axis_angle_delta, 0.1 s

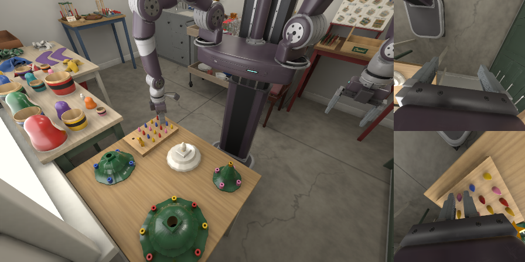R 337 -285 821, 0 0 -100, 61 79 1, 22. L 162 421 1051, 0 -1 -100, 12 99 -1, 94. Base. Camera 831 242 1429, -60 -38 -70, -54 84 1

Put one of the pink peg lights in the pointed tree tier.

right position: 0.0 0.0 -0.4; rotation: -0.60 -0.80 0.00 0.3
left position: 0.0 0.0 0.0
